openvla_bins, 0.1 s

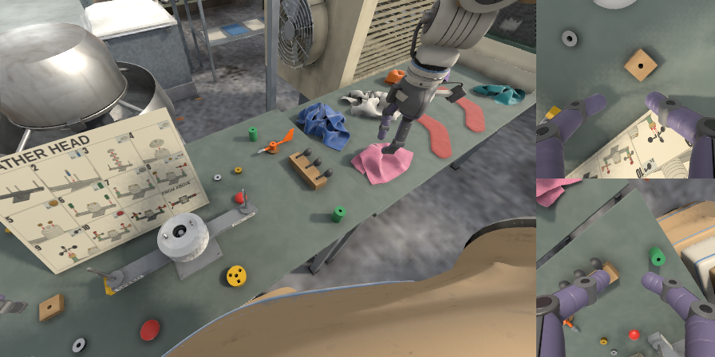R 268 -86 496, 0 60 80, -12 80 -59, 28, tips 0 -23 146, 0 22 146. L -489 232 403, 2 59 81, -98 -17 14, 36, tips 0 27 146, 0 -26 147. Base. Camera 600, 0 -59 -81

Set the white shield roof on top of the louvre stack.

128 128 128 128 128 128 58 128 128 128 128 128 128 127 129 128 128 127 129 72 128 128 128 128 128 128 128 128 128
